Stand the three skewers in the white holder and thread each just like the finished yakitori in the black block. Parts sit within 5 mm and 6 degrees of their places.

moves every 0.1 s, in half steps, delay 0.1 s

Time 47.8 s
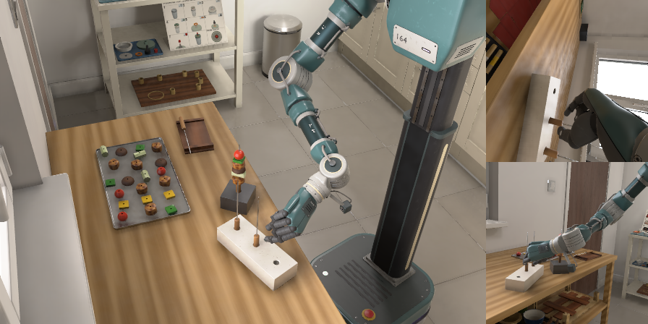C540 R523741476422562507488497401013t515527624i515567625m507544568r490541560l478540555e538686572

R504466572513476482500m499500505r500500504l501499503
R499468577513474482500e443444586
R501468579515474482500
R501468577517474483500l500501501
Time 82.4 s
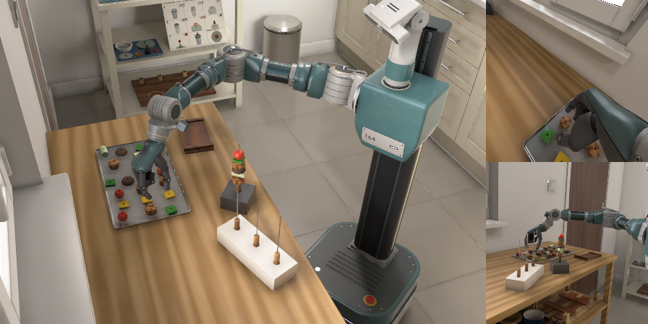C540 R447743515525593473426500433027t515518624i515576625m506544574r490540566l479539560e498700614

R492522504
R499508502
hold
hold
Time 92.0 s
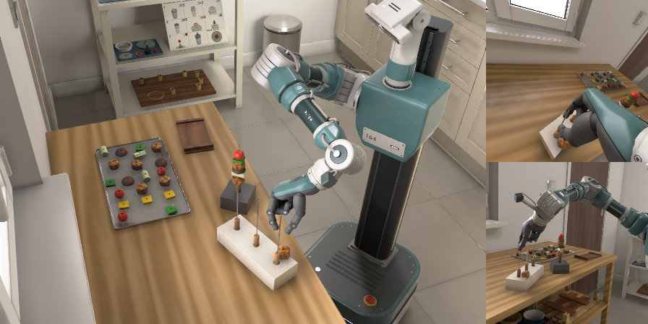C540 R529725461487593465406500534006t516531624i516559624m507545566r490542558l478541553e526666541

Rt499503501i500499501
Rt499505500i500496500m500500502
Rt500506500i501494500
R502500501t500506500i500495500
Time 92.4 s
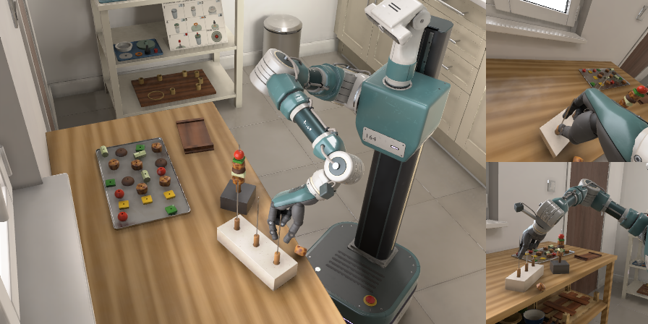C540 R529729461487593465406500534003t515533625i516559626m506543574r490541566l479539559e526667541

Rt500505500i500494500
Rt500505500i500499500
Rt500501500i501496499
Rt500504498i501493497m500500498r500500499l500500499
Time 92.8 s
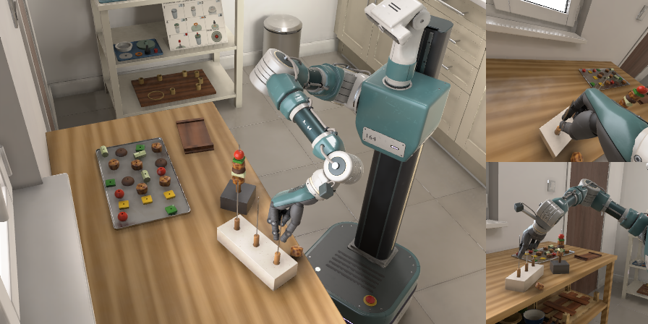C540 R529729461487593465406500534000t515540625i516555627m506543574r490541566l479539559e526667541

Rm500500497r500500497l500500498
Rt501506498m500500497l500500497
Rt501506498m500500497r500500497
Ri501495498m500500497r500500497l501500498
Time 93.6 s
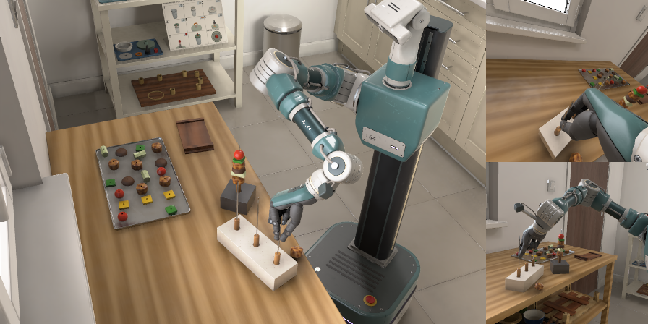C540 R529729461487593465406500534000t515540624i517552626m506543568r490541560l479540555e526667541

hold
hold
hold
hold
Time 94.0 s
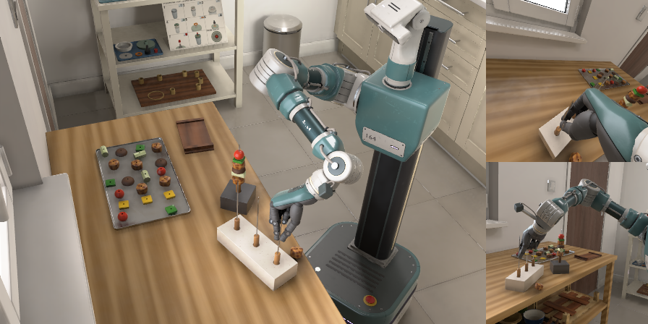C540 R529729461487593465406500534000t515540624i517552626m506543566r491541559l479541554e526667541

hold
hold
Rt502506498m500501499r499501499l500500499
hold
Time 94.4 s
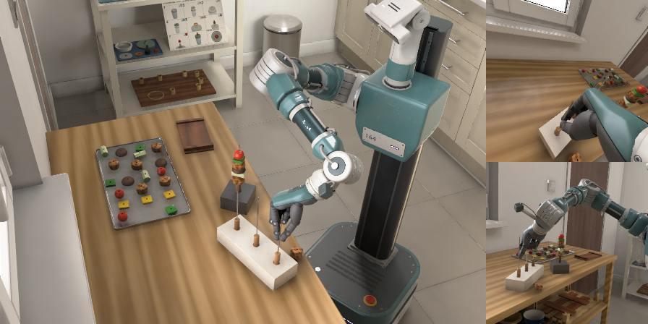C540 R529729461487593465406500534000t515540624i517552626m506543566r491541559l479541554e526667541

hold
hold
hold
hold
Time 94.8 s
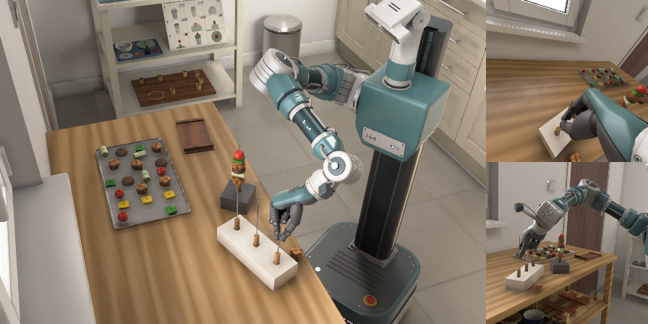C540 R529729461487593465406500534000t515540624i517552626m506544565r490542558l479541553e526667541

hold
hold
hold
hold
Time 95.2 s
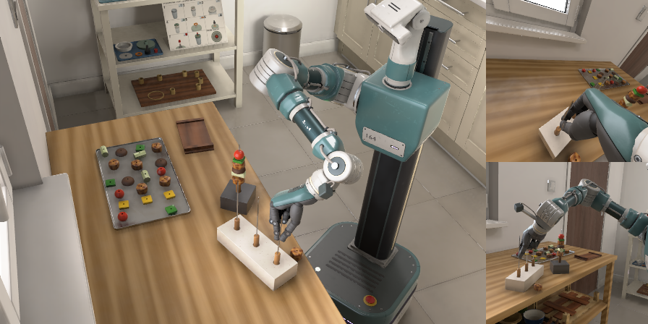C540 R529729461487593465406500534000t515540624i517552626m506544565r490542558l479541553e526667541

hold
hold
hold
hold
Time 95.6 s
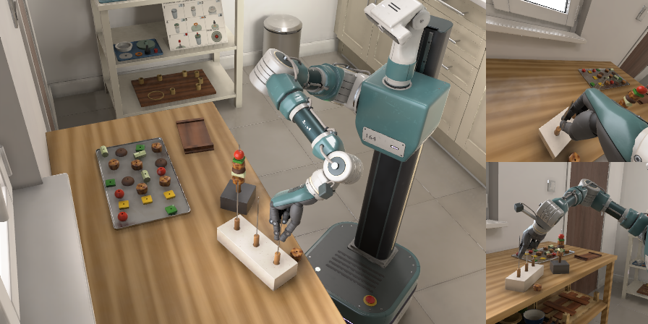C540 R529729461487593465406500534000t515540624i517552626m506544565r490542558l479541553e526667541

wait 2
Rt501503499i500498499
R507500498t500499500i500501500
hold
R507502498t500498500i500502501
R513506504500496500500t500498500
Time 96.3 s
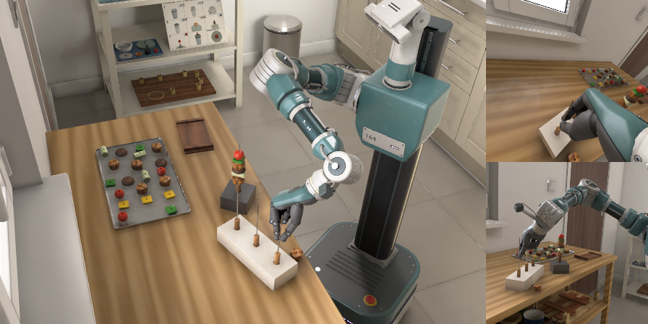C540 R529729461487593465406500534000t515539624i516554626m506544565r490542558l479541553e526667541

R521514511500492500500t500497500i499503500
R534526524500486500500t500491500i498510499m500499503r500499502l500500502
R545538534498480499500t500486500i498518497m500500506r500498503
R555550544498476499500t501482500i499521499m500498505r500499503l501498503
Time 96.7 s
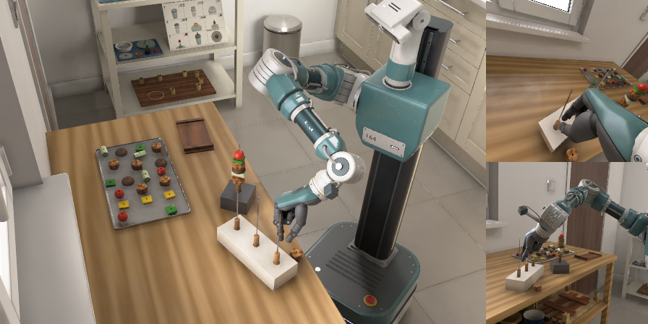C540 R532732463489593465404499529000t515535624i516557627m506544566r490542559l478541553e524667542

R559554545500474500500t501486500i500514499m500499504l501498503e489508507
R551552538500478500500t500493500m500499503r500500502l501499503e494508500
R539544528501484498500m500501503r500500502l500500502e494510498
R524532516501490498500r500500502l500500502
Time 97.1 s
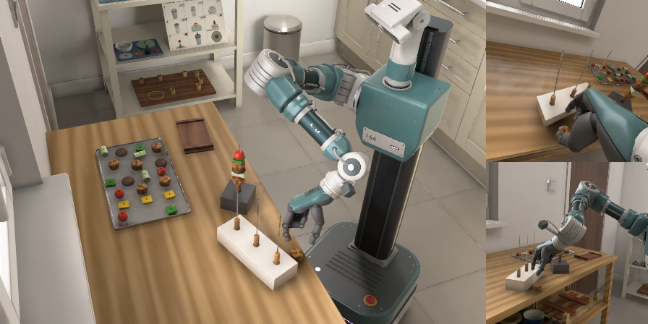C540 R543742472495593463401499513027t515518624i515576625m506543572r490541562l479539557e522669543

R512520508i500499500r500500502
Rm500500501r500500502l500500502
Rr500500502
R502500501
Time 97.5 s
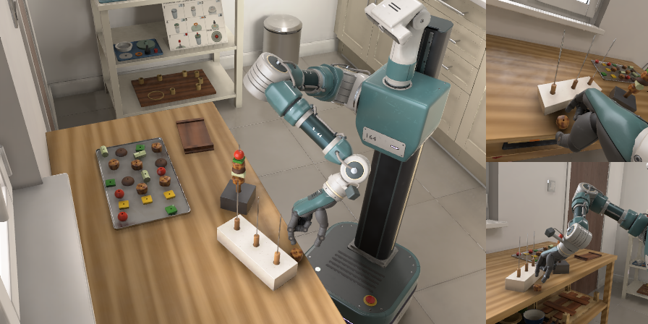C540 R546747474497593463400500508027t515517624i515576625m506544574r490541565l478539559e521671543

hold
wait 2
R497506501500502500500
R491516501500504500500
R485530501500508500500
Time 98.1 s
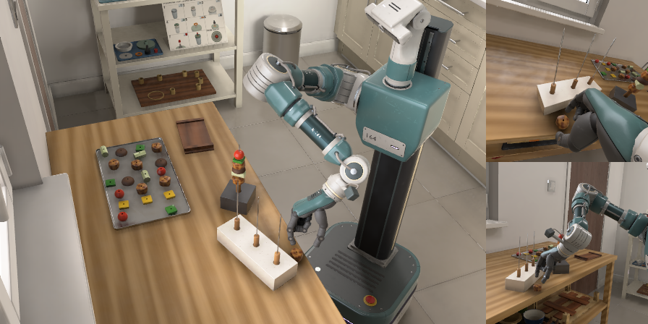C540 R545748474497593463400500509027t515518624i515575625m506543574r490541566l478539560e521671543

R483540501499510502500e489538490
R487542500e484550490
R495536503e485544493
R501524503500502500500e491524497
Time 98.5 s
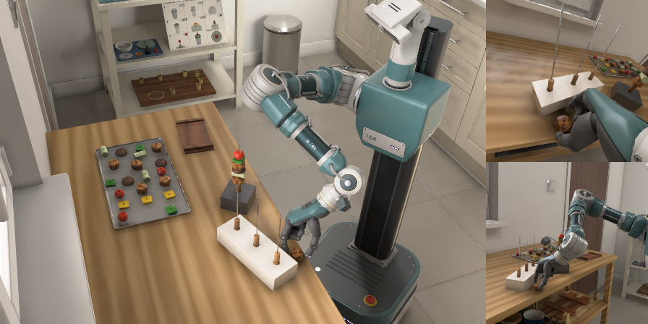C540 R542756474494593463401500514027t515518624i515575625m506543574r490541566l478539560e519678541

R504514501
R503506499500500500500
hold
hold
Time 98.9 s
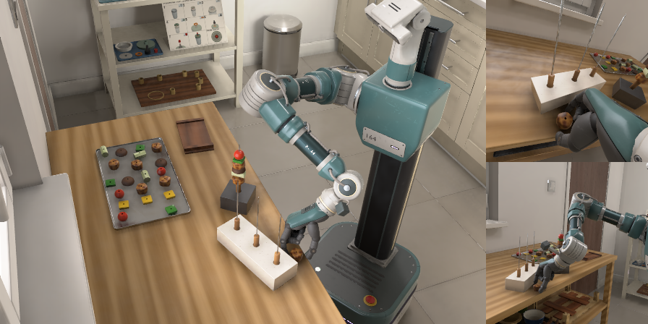C540 R542759475494593463401500515027t515518624i515575625m506543574r490541566l478539560e518681540

R502498501
Rt500503500i500498500
Rt500505500i500496500
R500498500
Rt500504500i500497500
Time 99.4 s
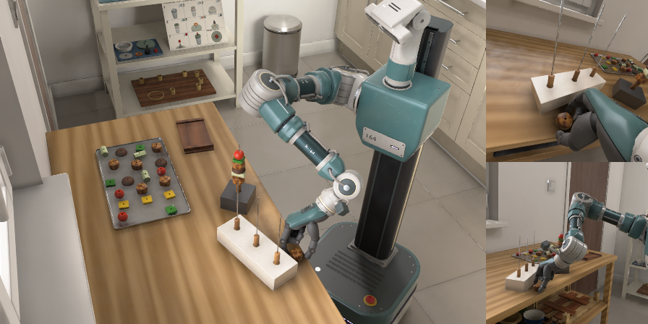C540 R542759475494593463401500515023t515521624i515573625m506543574r490541566l478539560e518681540

Rt500503500i500497500
Rt500503500i500497500
Rt500503500i500497500
Rt500501500i500497500
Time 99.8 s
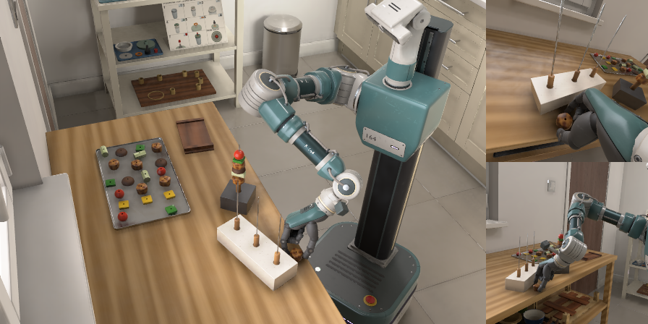C540 R541759475494593463401500515018t515524624i515570625m506543574r490541566l478539560e518681540

Rt500502500i500498500m500500499l501500499
Rt500505499i500495499m500500497r500500497l501500497
Rt500506499
R502494501t500507499i500494499m500500497r500500497l501500497
R502484501m500500497r500500497l501500497
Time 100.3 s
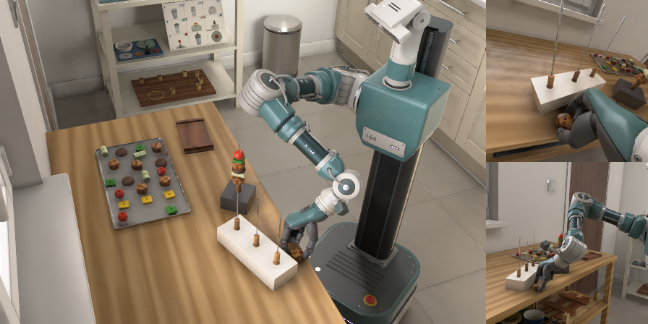C540 R541759475494593463401500515017t515525624i515569625m506543572r490541564l479539558e518681540

R502468501500504500500i501494499m500500497
R501452503501508498500m500500497r500500497l500501498
R501432504503514497500m500500497r500501498e506464513
R502416507506518496500e510456514
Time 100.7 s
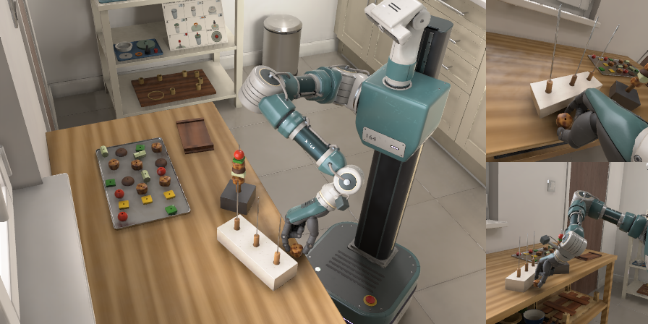C540 R541753475494593463401501517016t515526624i515569625m506543568r490540561l479539555e518678542

R501404504506522496500m500501498r500501498l500501499e512454515
R497400503504524495500e512458515
R488400498503520497500e521444518
R480402489500512500500e527436522
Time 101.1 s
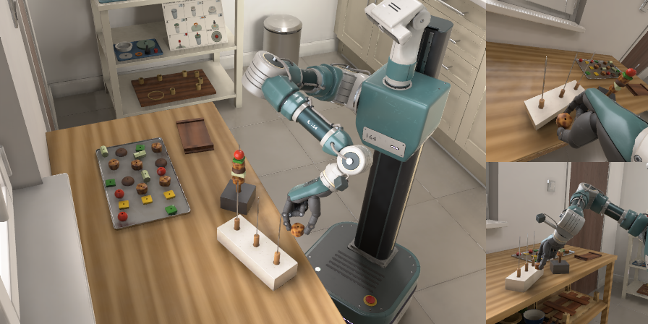C540 R541734476493594467405503531016t515526624i515569625m506544566r490542558l479540553e520669545

R473402480499504504500e523448520
R467406474497500508500e516466516
R467418474497498508500e513476513
R474430477496496507500
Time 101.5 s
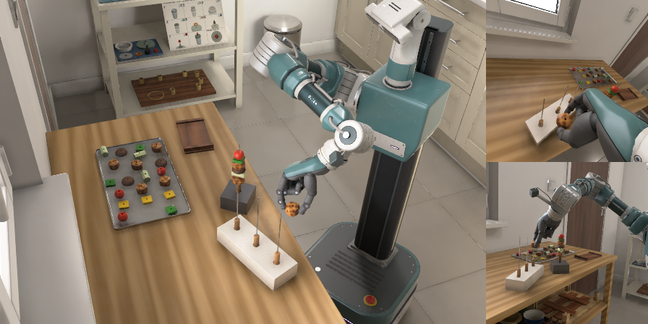C540 R535714473490594467407502536016t515526624i515569625m506544565r490542558l479541553e525658549

R482448484
R489466490
R496484494499500502500
hold
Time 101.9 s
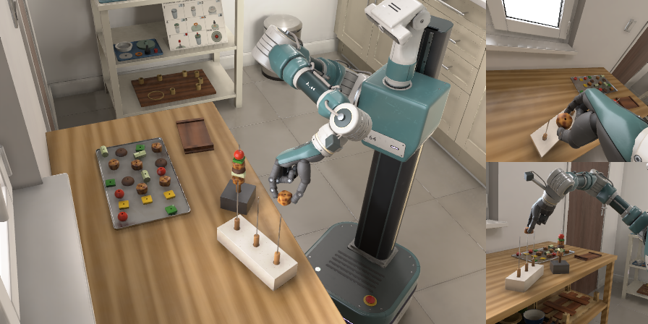C540 R530703469488593465406501534016t515526624i515569625m506544565r490542558l479541553e526655551

hold
hold
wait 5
R502500494
R498500487
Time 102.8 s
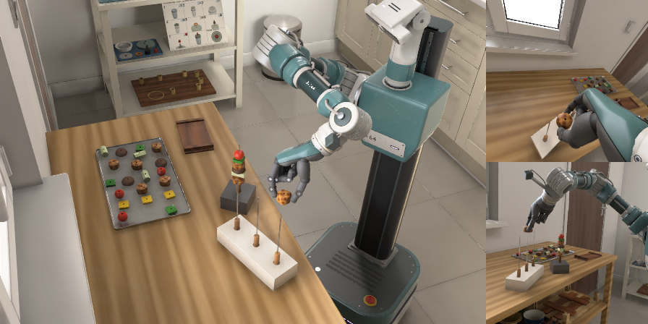C540 R530702468487593465406500534016t515526624i515569625m506544565r490542558l479541553e527655551

R496500473
R496500467
R497504470
R498506480
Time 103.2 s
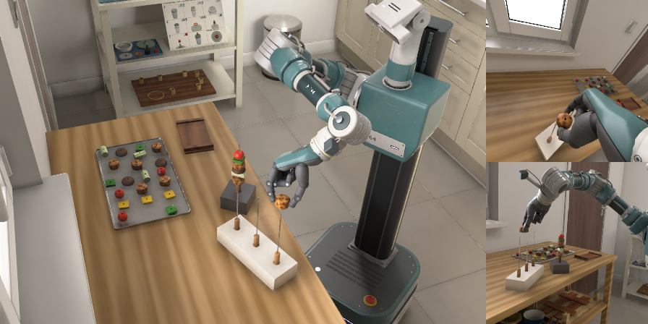C540 R529703464487593465406500534016t515526624i515569625m506544565r490542558l479541553e528657547

R499512491
R501516498
R502524501
R504532501e496508494
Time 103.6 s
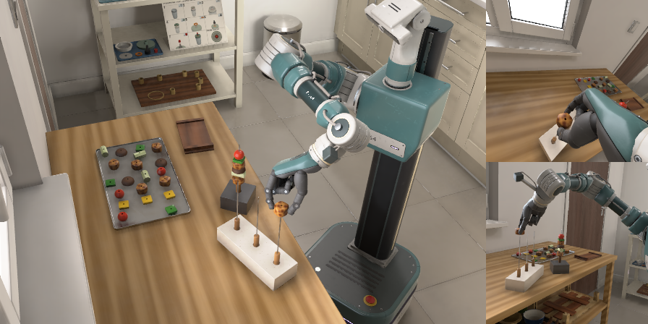C540 R528705461487593465406500534016t515526624i515569625m506544565r490542558l479541553e529658545

R504548501e494514492
R504562499e491522489
R504572499500498500500e487530487
R504576501e488532485
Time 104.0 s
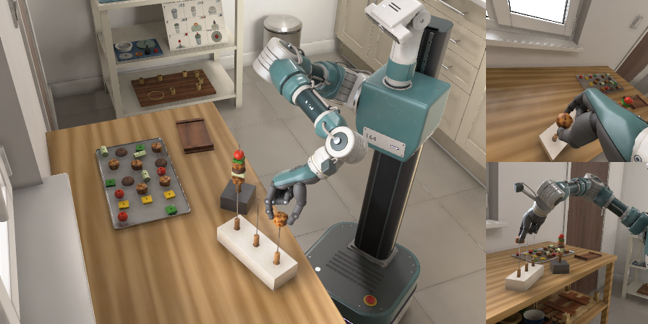C540 R528716461487593465406500534016t515526624i515569625m506544565r490542558l479541553e527663543

R504576501
R504574501
R504564501
R502552501
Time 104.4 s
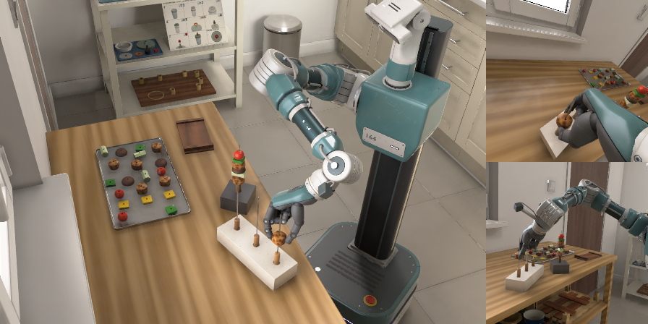C540 R528730461487593465406500534016t515526624i515569625m506544565r490542558l479541553e525668541

R502532501
R502516501
R504504501
hold
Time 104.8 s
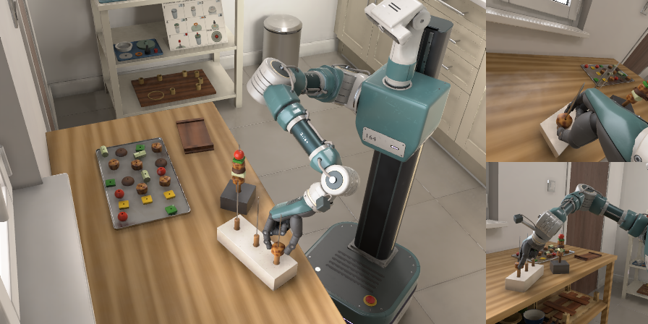C540 R528738461487593465406500534016t515526624i515569625m506544565r490542558l479541553e524672539

hold
R502500501t500503499i500497499
Rt500499500i500499500
Ri500501500
Rt500499500i500502500
R502486501t500498500i500503500e506490502
R503470499t500497500i500503500
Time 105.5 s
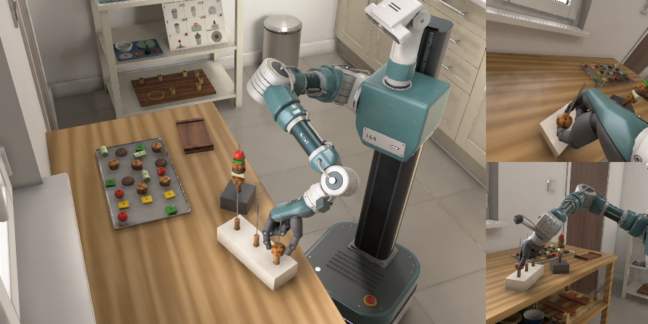C540 R528739461487593465406500534019t515524624i515571625m506544565r490542558l479541553e524672539

R503440499t500494500i500504500m500499503r500500502l500500502
R502418501m500499505r500498503l500499504
R504398501m500500506r500497504e513456519
R506392502500498500500m500500505r500498503l501499504e516452520
